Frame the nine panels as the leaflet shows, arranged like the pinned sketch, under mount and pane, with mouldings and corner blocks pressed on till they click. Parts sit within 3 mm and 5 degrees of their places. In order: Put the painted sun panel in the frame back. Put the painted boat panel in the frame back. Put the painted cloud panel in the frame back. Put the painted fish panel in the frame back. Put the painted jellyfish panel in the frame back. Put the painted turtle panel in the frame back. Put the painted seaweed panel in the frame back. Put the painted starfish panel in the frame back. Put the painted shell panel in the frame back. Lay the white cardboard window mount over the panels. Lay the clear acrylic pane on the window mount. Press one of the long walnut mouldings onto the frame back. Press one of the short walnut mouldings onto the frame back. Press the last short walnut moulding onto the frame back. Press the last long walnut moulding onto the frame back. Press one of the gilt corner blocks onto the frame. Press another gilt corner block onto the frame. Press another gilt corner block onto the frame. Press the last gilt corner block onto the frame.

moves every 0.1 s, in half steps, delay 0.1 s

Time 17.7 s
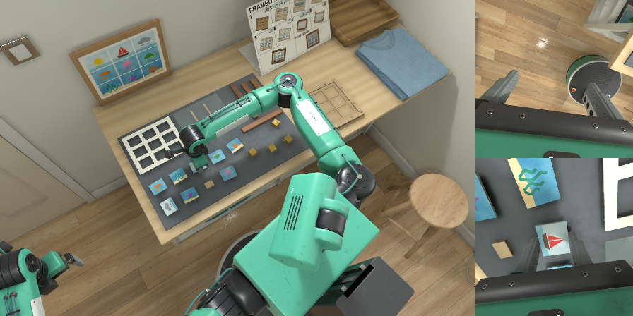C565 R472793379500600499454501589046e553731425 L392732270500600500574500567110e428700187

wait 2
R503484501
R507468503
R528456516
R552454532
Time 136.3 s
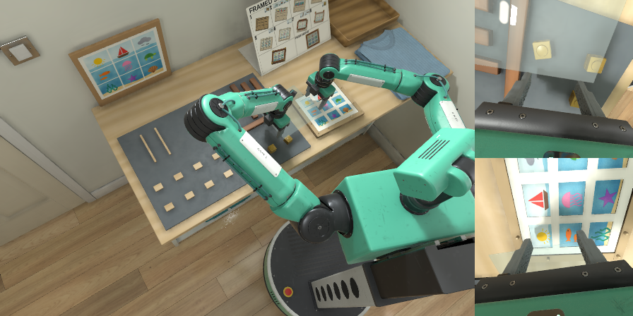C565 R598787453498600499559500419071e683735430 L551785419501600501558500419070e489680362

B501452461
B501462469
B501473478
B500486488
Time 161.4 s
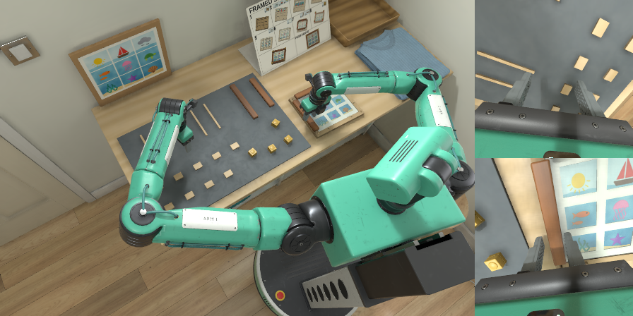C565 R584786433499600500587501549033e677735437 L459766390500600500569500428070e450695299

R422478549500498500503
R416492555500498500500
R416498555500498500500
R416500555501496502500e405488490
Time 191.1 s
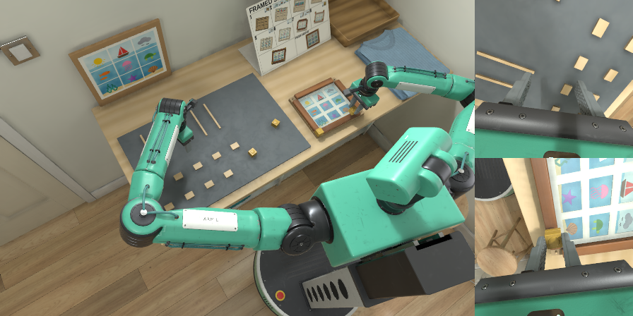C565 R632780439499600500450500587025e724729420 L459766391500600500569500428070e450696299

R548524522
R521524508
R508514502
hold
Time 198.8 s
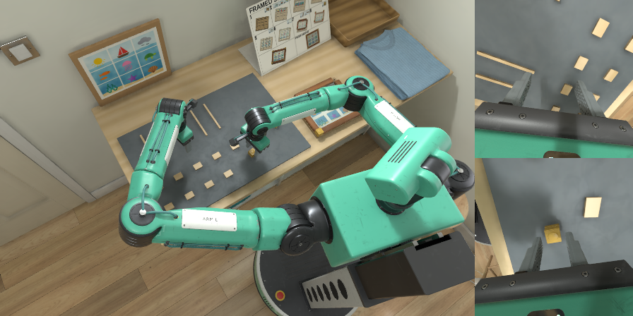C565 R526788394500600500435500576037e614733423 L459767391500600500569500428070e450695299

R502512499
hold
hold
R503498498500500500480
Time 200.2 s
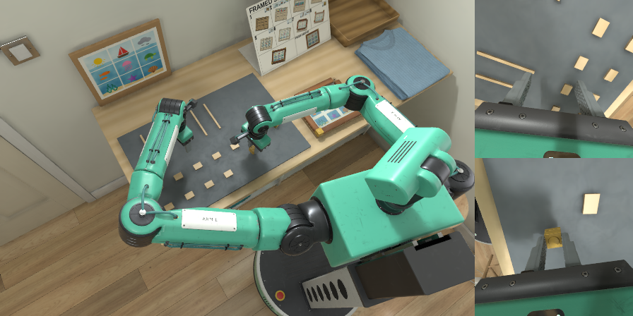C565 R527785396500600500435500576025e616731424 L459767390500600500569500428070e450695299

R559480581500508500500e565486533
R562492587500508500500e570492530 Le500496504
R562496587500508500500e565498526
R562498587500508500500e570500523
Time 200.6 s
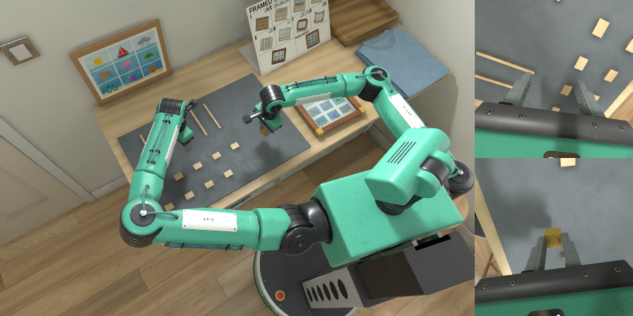C565 R539779413500600500439500579025e630728431 L459767391501600500569500428070e451696299

R563498588500508500500e568502520
R561496589500508500500e563498516
R562500587502508499500
R562498587502508499500
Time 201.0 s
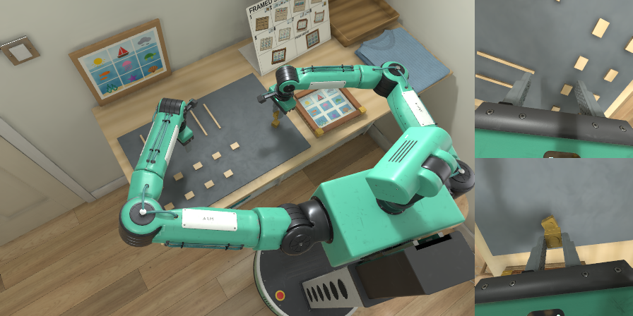C565 R553779433500600499444500583025e646728436 L459767391500600500569500428070e450695299

R562500587500508500500
R558506584500508500500
R552516574500506500500
R535522547500504500500
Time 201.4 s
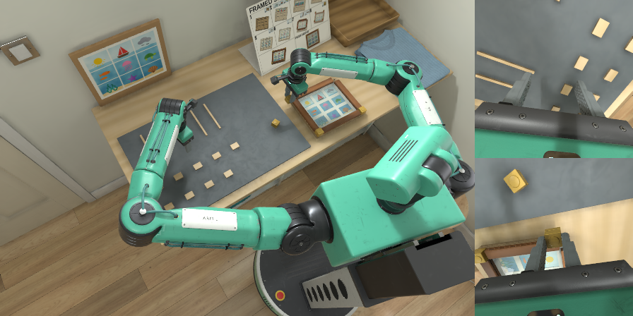C565 R566779452500600500450500586025e658728437 L459767391500600500569500428070e450695299

R517524520
R505514504
hold
R503498498
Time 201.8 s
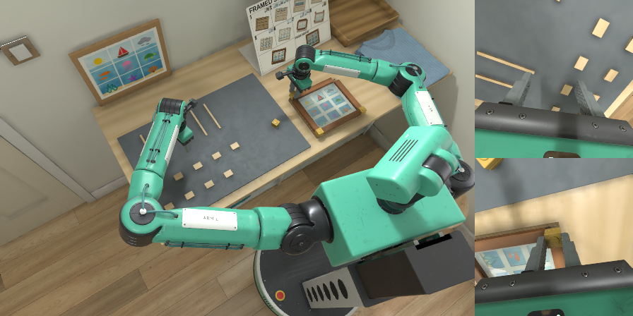C565 R571784459500600499451501587025e661731437 L459767391500600500569500428070e450695299

hold
R502500499
R503506501
R504512500e500500500
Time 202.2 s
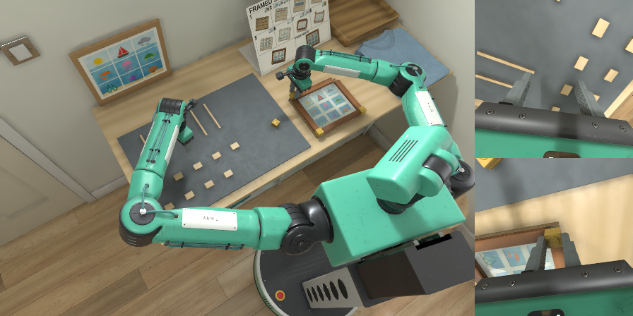C565 R571784459500600500451500587025e661731437 L459766391500600500569500428070e450695299

R506512499
R506506499
R504508500
R503512498
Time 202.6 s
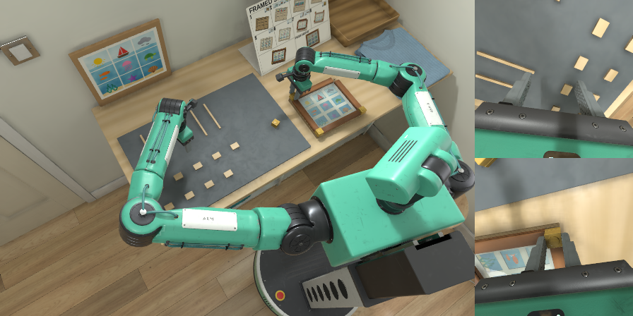C565 R571787459500600500451500587025e662731438 L459767391500600500569500428070e450695299

R502514499
R502516499
hold
hold
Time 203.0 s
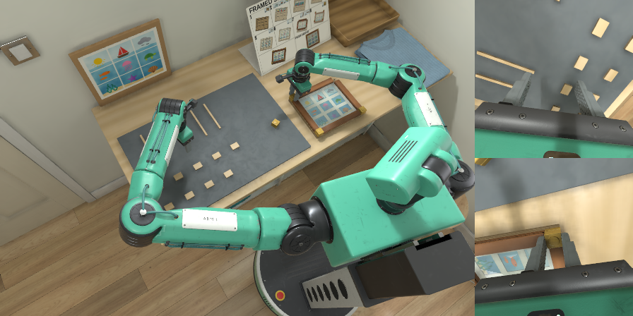C565 R571789459500600500451500587025e662732437 L459766390500600500569500428070e450695299

hold
R503508498
R503504498500500500514
R503502498500500500509
R503500498
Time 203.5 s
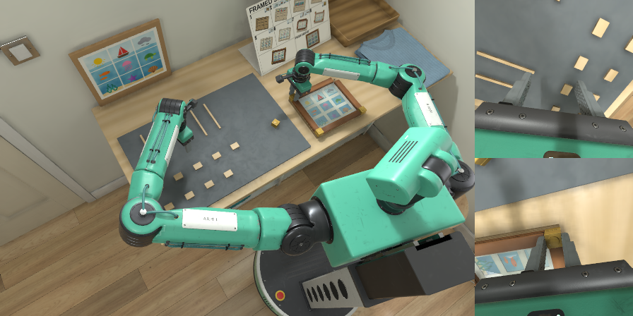C565 R571789459500600500451500587028e662733437 L459767391500600500569500428070e450695299

R502494499
hold
hold
hold
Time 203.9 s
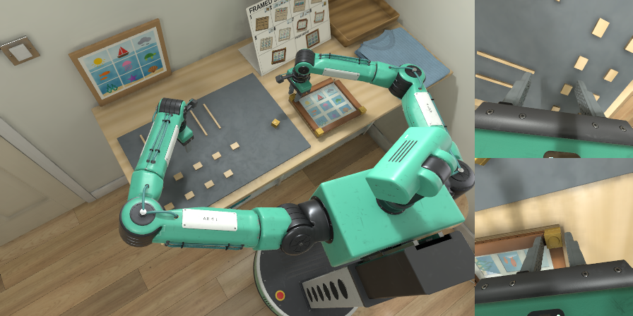C565 R571789459500600500451500587034e662733437 L459767391500600500569500428070e450695299

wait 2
R503486498
R501474495
R490460480500494500500
R479454461500486500504
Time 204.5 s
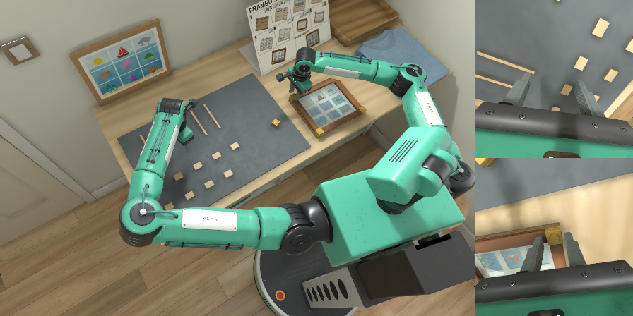C565 R571786458500600500451500587034e662731438 L459766391500600500569500428070e450695299

R466462443500478500500
R457480428500472500500
R452494421500470500500e455496495
R452500421500472500500e454498493
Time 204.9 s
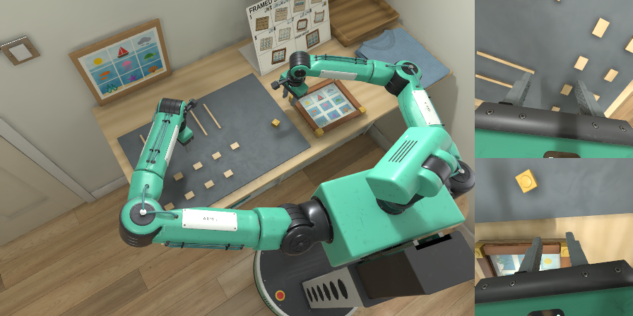C565 R562779445500600500436500577038e656728437 L459767390500600500569500428070e450695299

R457508428500474500500e455504492
R463516438500478500500
R479520461500486500500
R492520484500494500500
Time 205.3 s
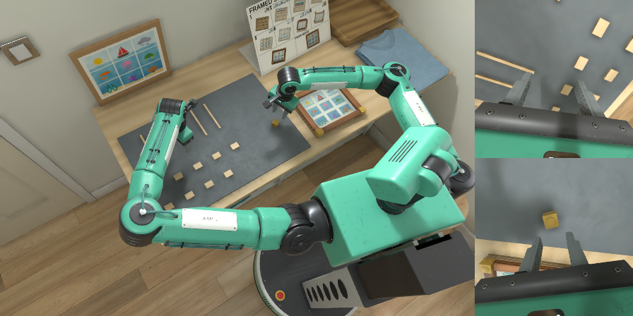C565 R552782431500600500423500563038e646729436 L459767391500600500569500428070e450695299

R500512496
hold
hold
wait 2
R498506492501498502500
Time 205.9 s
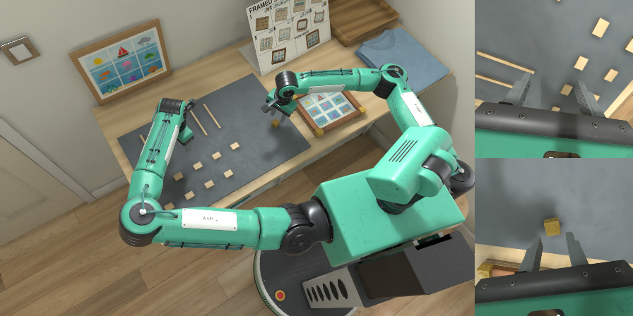C565 R552784430500600500422500563038e645730435 L459767391500600500569500428070e450695299

R494516487499496503500
R496524489498496501500
R500526496
R503520498
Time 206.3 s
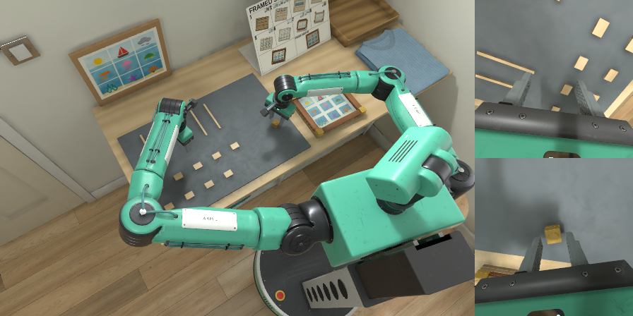C565 R551789428500600500420500561038e644733435 L459767391500600500569500428070e450695299

R503512498
hold
R502500499
R502498499500500500479
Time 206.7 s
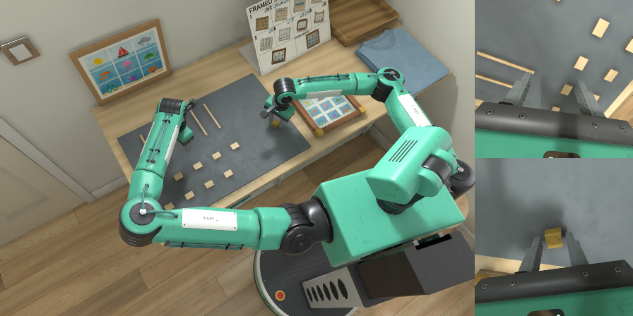C565 R551791428500600500420500561038e644735435 L459767391500600500569500428070e450695299

hold
hold
hold
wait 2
R503484501
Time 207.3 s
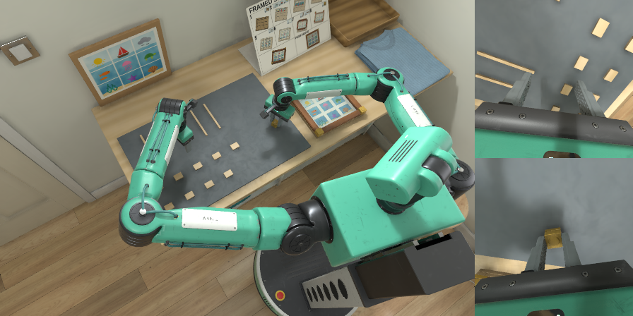C565 R551791428500600500420500561025e644735435 L459767391500600500569500428070e450695299

R507466503
R524450516500502500500
R544442534500506500500
R564458552500510500500e561476512
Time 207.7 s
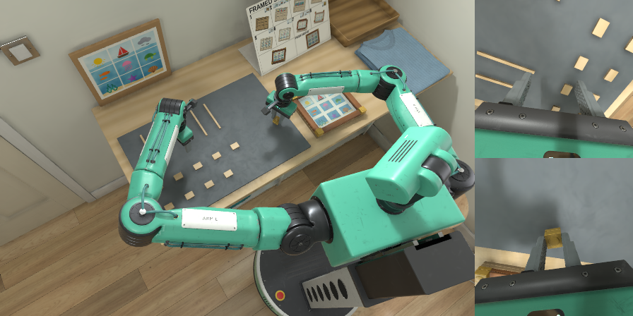C565 R553785430500600500421500561025e646731436 L459767391500600500569500428070e450695299

R578480563500514500500e574484511
R582492567500514500500
R584496569500514500500
R582498570500514500500
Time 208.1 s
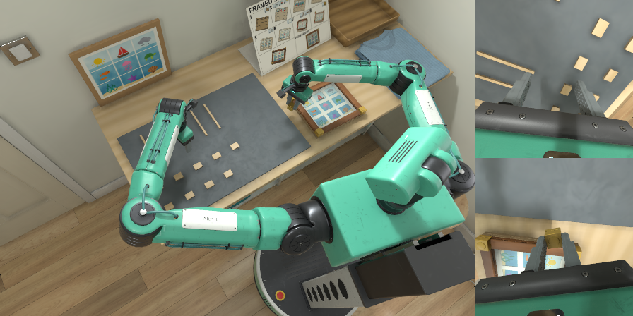C565 R568779443499600500427500568025e662728438 L459767391500600500569500428070e450695299

R582500570502514499500
R582500567502514499500e561496496
R582500567500514500500e561496493
R584498569500514500500e556500492
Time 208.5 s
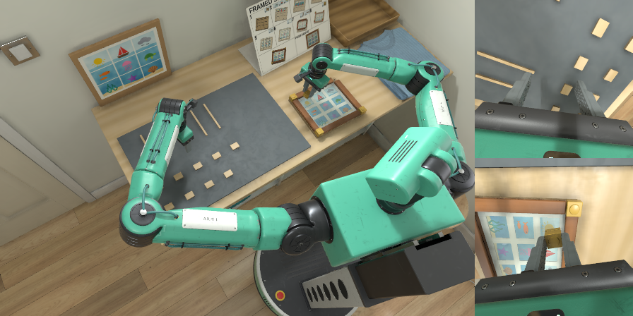C565 R587779459500600500435500576025e678728437 L459766391500600500569500428070e450695299

R582498570500514500500e549500492
R581498568500514500500e541500491
R582500567500514500500e539498491 Le501494506
R579508565500512500500
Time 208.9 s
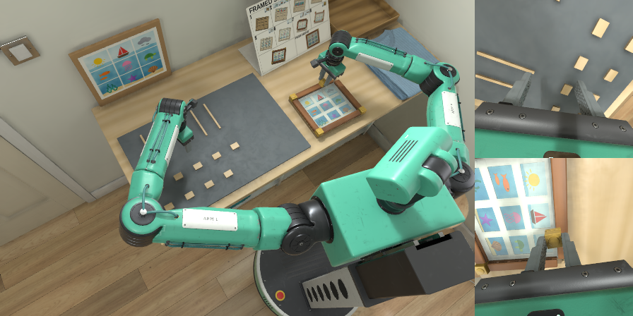C565 R605779474499600500444500583025e690728435 L459766391500600500569500428070e450695299

R570516558502512499500
R546520538502508499500
R521524515
R508514505500502500500
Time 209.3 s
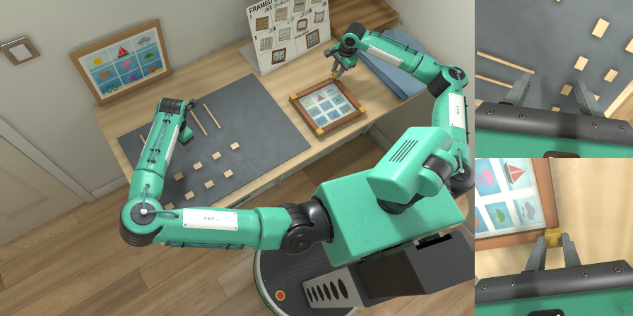C565 R619783486500600500451500587025e696729433 L459766391500600500569500428070e451695299

hold
hold
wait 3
R501500497
hold
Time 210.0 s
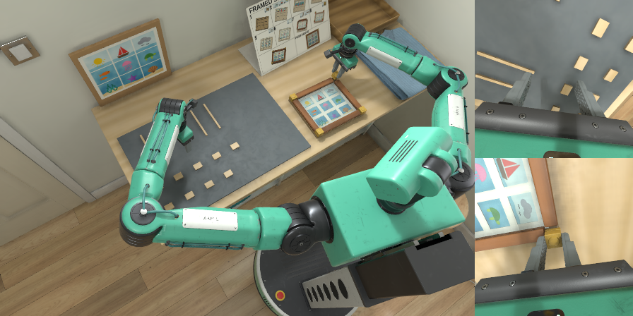C565 R620785487500600500451500587025e696730433 L459767391500600500569500428070e451695299

R501498497
hold
hold
R503504498
R503508498501500502500
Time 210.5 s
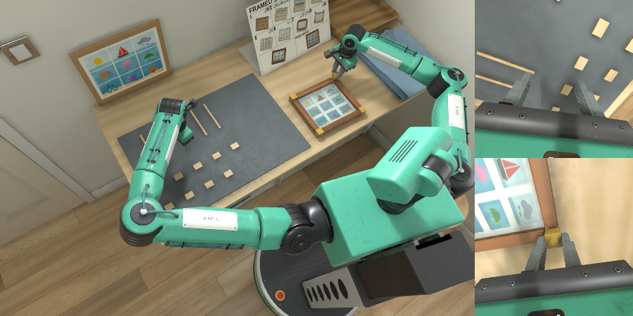C565 R620785487500600500451500587025e696730433 L459767391500600500569500428070e451695299

R502508496
R502506496
R502508496
R501512497
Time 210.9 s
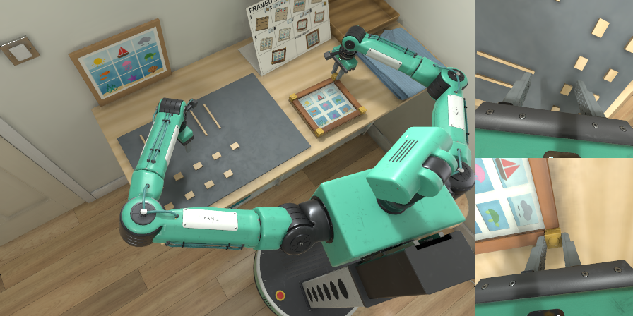C565 R620787486499600500451500587025e697731433 L459766391500600500569500428070e451695299

R502516499
R502516499
R502512499
hold
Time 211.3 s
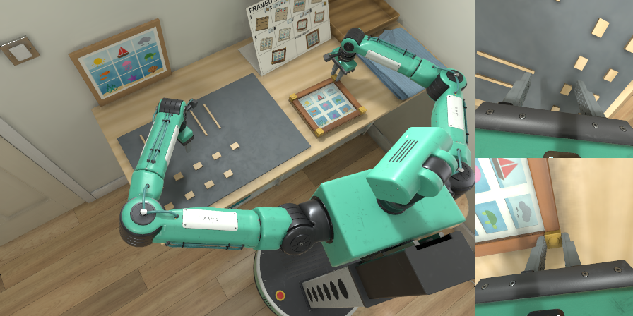C565 R620789486499600500451499587025e697732433 L459766390500600500569500428070e451695299

hold
R502508499
R502504499500500500514
R502502499500500500509
R502500499
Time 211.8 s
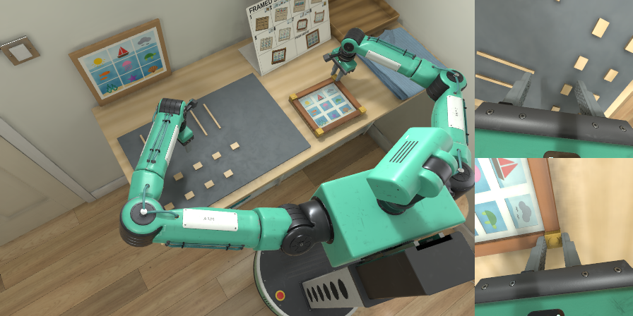C565 R620789486499600500451499587025e697732433 L459767390500600500569500428070e451695299

hold
hold
hold
hold
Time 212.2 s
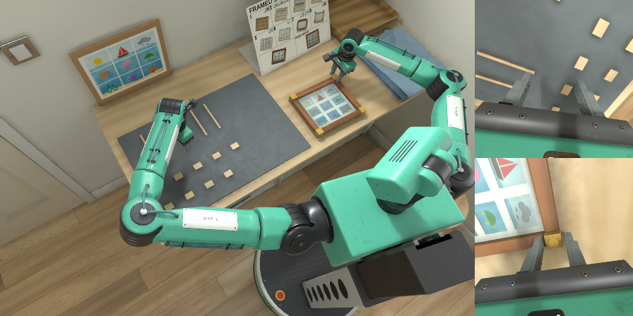C565 R620789486499600500451500587034e697732433 L459766390500600500569500428070e451695299

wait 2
R502486496
R502470496500500500540e498484501
R505448492500500500540e503472501
R510430485500500500540
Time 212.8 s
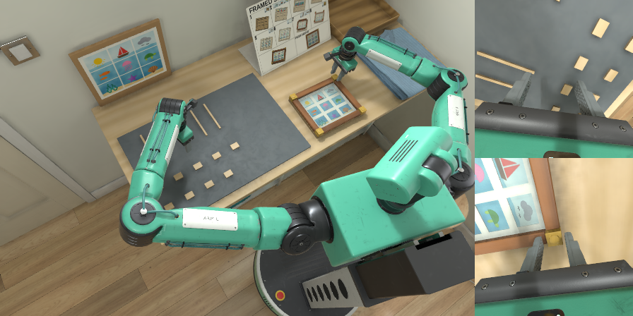C565 R620786486499600500451500587044e697730433 L459766391500600500569500428070e450695299

R522422470500500500540
R530422456500500500526
R538432442
R543442436
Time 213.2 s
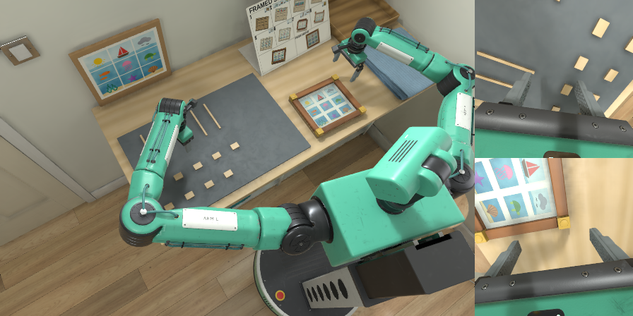C565 R624770480499600500451499587110e703724431 L459766391500600500569500428070e451695299

R543452436e554482474
R538460440e548482476
R529472455 Le500500504
R518484473
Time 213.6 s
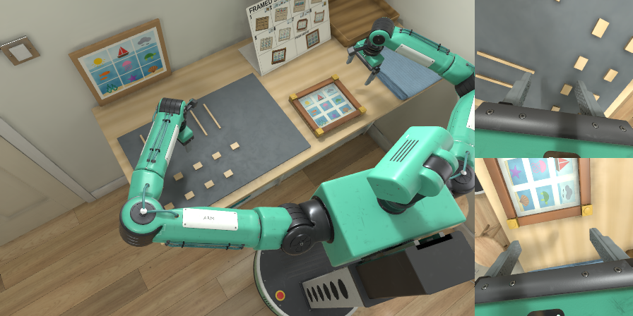C565 R632759466499600501451499587110e715719425 L459766391500600500569500428070e450694299

R511492487e509496495
hold
hold
hold
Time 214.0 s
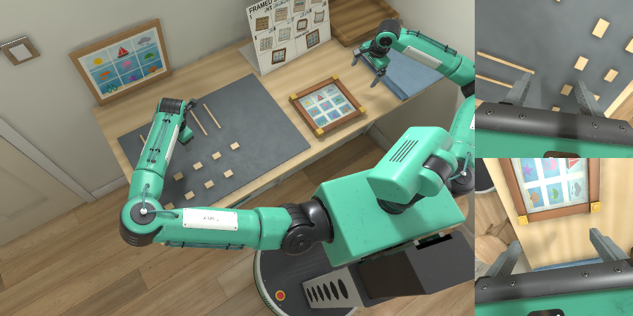C565 R635757463499600500451499587110e718719423 L459766391500600500569500428070e450695299

hold
hold
hold
hold
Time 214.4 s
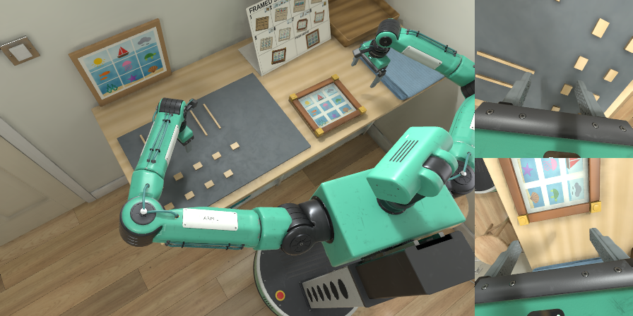C565 R635757463499600500451500587110e718719423 L459766391500600500569500428070e450695299

hold
hold
hold
hold
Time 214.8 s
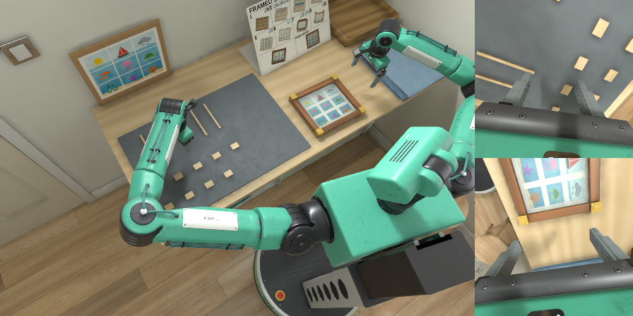C565 R635757463499600500451500587110e718719423 L459766391500600500569500428070e450695299

done
